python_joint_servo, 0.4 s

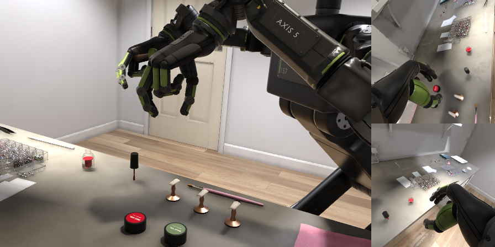R joints 92 28 -84 109 -132 79 -74, 538 -6 182, 19 38 -90, 96 -27 9, 47, tips 15 15 124, 24 77 126, 6 78 125, -10 40 66, -21 39 59. L joints 65 49 -40 110 55 -96 39, 520 254 184, 0 0 -100, -100 3 0, 40, tips 15 -19 125, 24 -73 125, 6 -74 125, -10 -40 66, -22 -39 60. Torso joints 293. Camera 654 796 314, -28 -92 -27, -96 28 6
right.servo_j([1.606, 0.490, -1.472, 1.895, -2.300, 1.377, -1.287])
right.gripper.move(0.047)
right.move_thumb(0.015, 0.015, 0.124)
right.move_index(0.024, 0.077, 0.126)
right.move_middle(0.006, 0.078, 0.125)
right.move_ring(-0.010, 0.040, 0.066)
right.move_little(-0.021, 0.039, 0.059)
left.servo_j([1.126, 0.854, -0.697, 1.912, 0.962, -1.683, 0.689])
left.gripper.move(0.040)
left.move_thumb(0.015, -0.019, 0.125)
left.move_index(0.024, -0.073, 0.125)
left.move_middle(0.006, -0.074, 0.125)
left.move_ring(-0.010, -0.040, 0.066)
left.move_little(-0.022, -0.039, 0.060)
torso.move(0.293)

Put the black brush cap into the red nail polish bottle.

right.servo_j([1.392, 0.449, -1.507, 1.806, -2.662, 1.225, -0.986])
right.gripper.move(0.046)
right.move_thumb(0.015, 0.016, 0.124)
right.move_index(0.024, 0.078, 0.126)
right.move_middle(0.006, 0.077, 0.125)
right.move_little(-0.021, 0.039, 0.060)
left.servo_j([1.120, 0.717, -0.782, 1.856, 0.848, -1.656, 0.734])
left.gripper.move(0.032)
left.move_thumb(0.015, -0.022, 0.124)
left.move_index(0.024, -0.071, 0.125)
left.move_middle(0.006, -0.072, 0.125)
left.move_little(-0.021, -0.039, 0.060)
